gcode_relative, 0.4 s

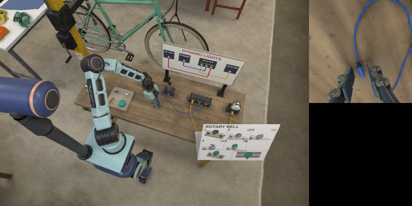R 422 -138 880, -7 -28 -96, 98 -22 -1, 28. Base. Camera -160 -368 2066, 44 19 -88, 33 -94 -4

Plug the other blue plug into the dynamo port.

G91 G1 X-0.4 Y-3.5 Z-5.6 A-0.1 B-0.2 C-0.2 S28.5
